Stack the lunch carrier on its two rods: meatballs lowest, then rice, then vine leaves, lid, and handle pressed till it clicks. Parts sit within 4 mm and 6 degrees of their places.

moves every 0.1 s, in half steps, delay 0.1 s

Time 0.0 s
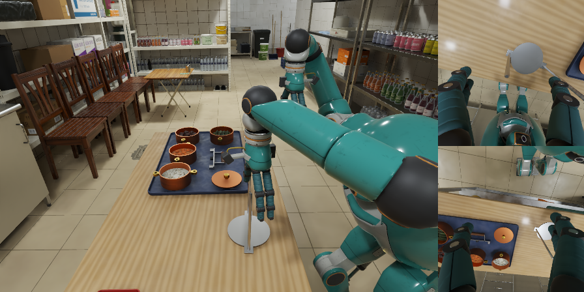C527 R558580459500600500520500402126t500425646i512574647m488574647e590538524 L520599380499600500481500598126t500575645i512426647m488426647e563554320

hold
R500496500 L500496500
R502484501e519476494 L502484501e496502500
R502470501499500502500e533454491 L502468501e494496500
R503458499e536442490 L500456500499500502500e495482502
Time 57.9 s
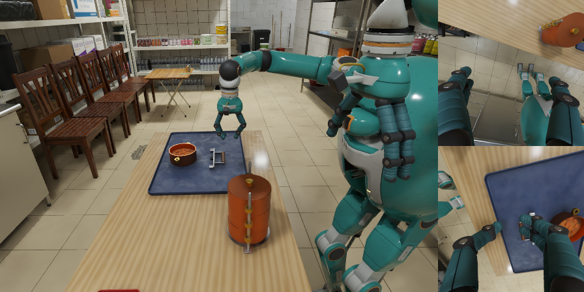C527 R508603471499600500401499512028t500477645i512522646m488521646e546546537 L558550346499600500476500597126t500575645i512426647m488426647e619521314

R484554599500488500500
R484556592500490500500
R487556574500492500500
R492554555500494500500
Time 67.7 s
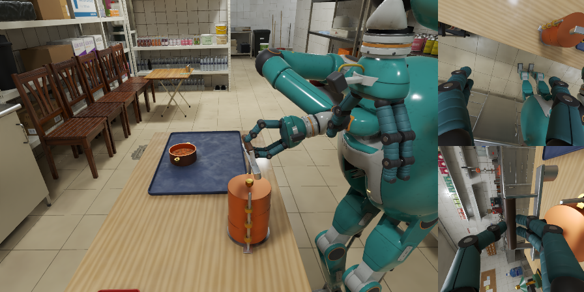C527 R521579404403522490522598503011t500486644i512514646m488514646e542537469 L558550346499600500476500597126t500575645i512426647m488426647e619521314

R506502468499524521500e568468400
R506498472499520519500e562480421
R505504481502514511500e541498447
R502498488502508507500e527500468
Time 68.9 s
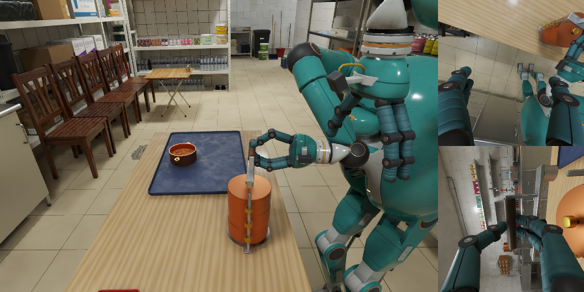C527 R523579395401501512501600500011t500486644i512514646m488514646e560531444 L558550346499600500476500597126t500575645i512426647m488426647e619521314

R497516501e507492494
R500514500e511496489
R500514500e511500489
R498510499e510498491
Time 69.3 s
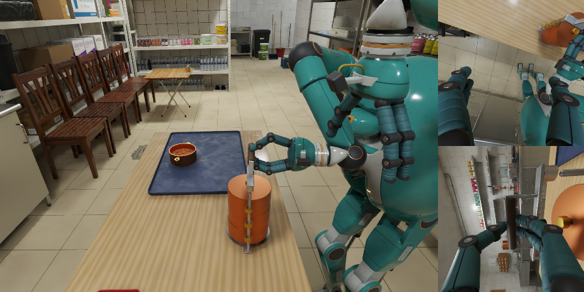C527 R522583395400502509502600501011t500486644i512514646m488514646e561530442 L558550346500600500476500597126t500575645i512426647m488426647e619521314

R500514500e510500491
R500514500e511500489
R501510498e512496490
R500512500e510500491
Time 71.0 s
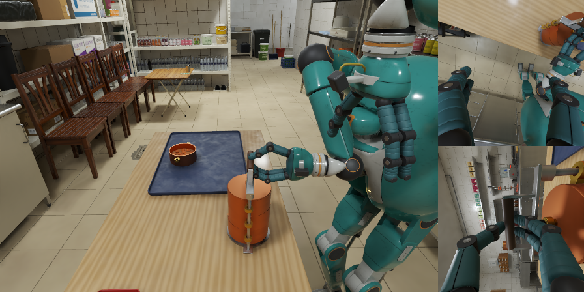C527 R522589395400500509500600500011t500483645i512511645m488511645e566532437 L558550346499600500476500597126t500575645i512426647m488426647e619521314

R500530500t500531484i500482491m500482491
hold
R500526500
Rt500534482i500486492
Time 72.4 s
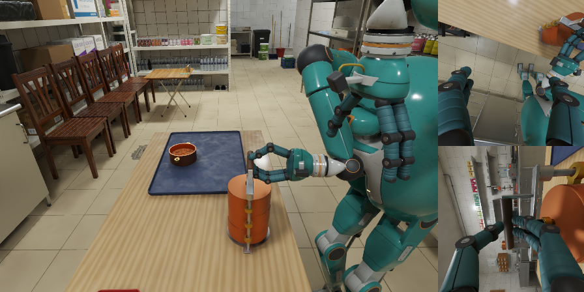C527 R522590395400502509502600501011t500482645i512510644m488510644e566531438 L558550346499600500476500597126t500575645i512426647m488426647e619521314

R500486500t500528486i500478489m500478489
hold
hold
hold
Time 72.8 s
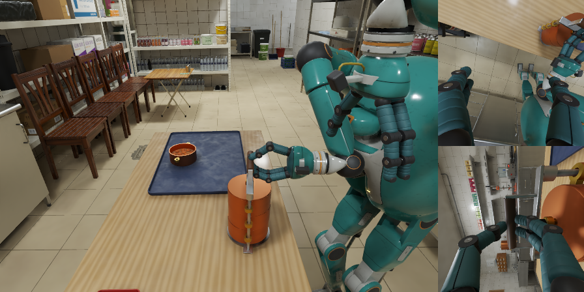C527 R522588395400503509503600501011t500486644i512514645m488514645e565530438 L558550346499600500476500597126t500575645i512426647m488426647e619521314

hold
Rt500526485i500478490m500478490
R500494500499500502500
hold
Rt500522487i500474489m500474489
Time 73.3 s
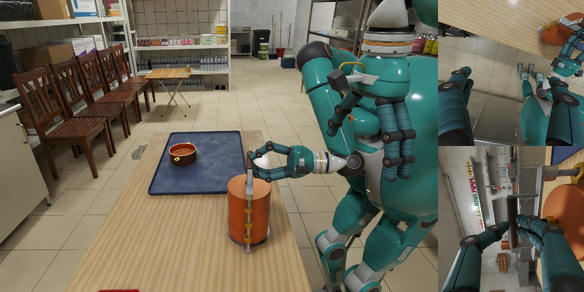C527 R522588395400503509503600501010t500489643i512516646m488517646e566530438 L558550346499600500476500597126t500575645i512426647m488426647e619521314

hold
R499496502
R499494502t500520488i500473487m500473487
hold
R500494500
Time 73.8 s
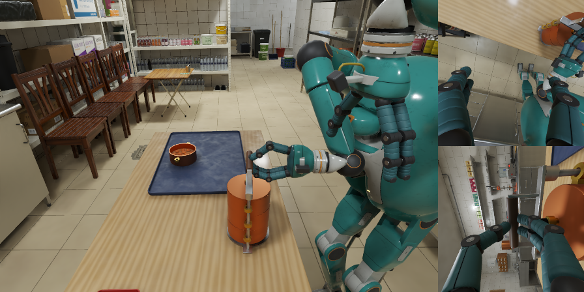C527 R522587395400503509503600501009t500491642i512517647m488518647e565529438 L558550346499600500476500597126t500575645i512426647m488426647e619521314

R500494500
Rt500518490i500472487m500472487
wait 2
R500502500t500510496i500485495m500485495
R500508500t500501500i500499500m500499500
Rt500499500i500502500m500502500
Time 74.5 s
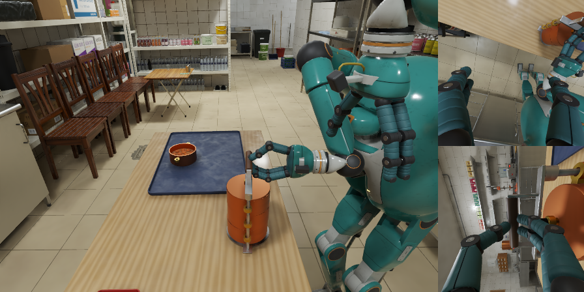C527 R522588395400502509502600500010t500490643i512517647m488518647e566530438 L558550346499600500476500597126t500575645i512426647m488426647e619521314

R502508501t500498500i500503500m500503500
R511506500t500496500i500503500m500503500e510496491
R522506498t500492501i500503500m500503500e520490486
R529504496t500491501e526488482
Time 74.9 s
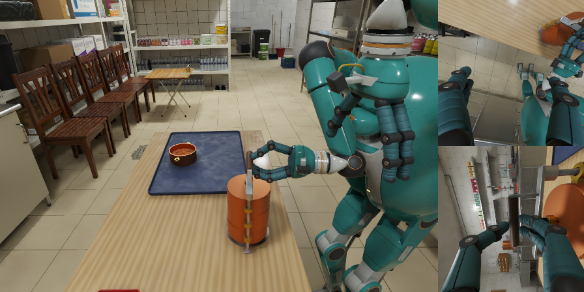C527 R524588395400501509501600500017t500488643i512521647m488522647e567529438 L558550346500600500476500597126t500575645i512426647m488426647e619521314

R531498497t500492502i500500499m500500499e525488484
R533498498t500495502e527486485
R534488496i500499500e534478485
R544480495t500498500e543472482
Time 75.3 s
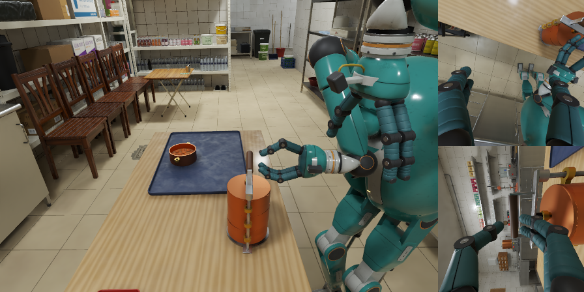C527 R530587395400502509502600501026t500479645i512522646m488522646e572527434 L558550346499600500476500597126t500575645i512426647m488426647e619521314

R556472493498500499500t500499500e551464483
R560466493t500499500e547464488
R556468493e544468491
R542476497e541472492
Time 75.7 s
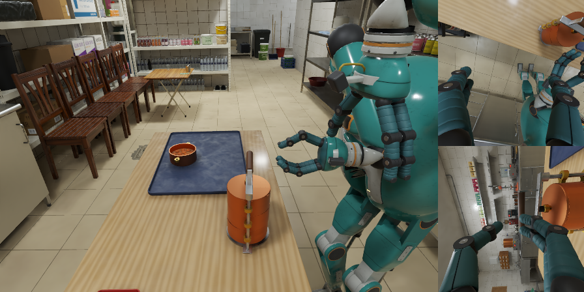C527 R542581393400502509502600500027t500477645i512522647m488522646e582519431 L558550346499600500476500597126t500575645i512426647m488426647e619521314

R529482498e534478494
R515490499
hold
hold
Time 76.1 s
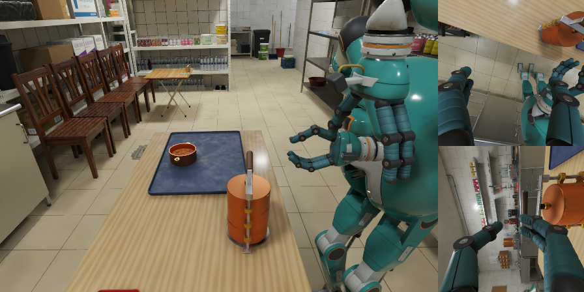C527 R547578393400502509502600500027t500477645i512522647m488522646e589515430 L558550346499600500476500597126t500575645i512426647m488426647e619521314

hold
hold
hold
hold
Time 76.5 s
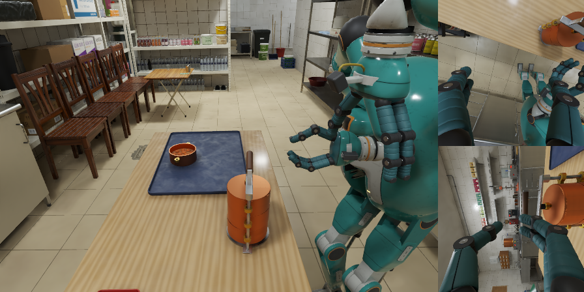C527 R547578393400502509502600500027t500477645i512522647m488522646e589515430 L558550346499600500476500597126t500575645i512426647m488426647e619521314

hold
hold
hold
hold
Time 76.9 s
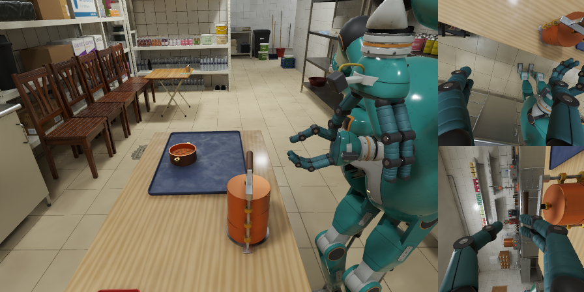C527 R547578393400502509502600500027t500477645i512522647m488522646e589515430 L558550346499600500476500597126t500575645i512426647m488426647e619521314

done
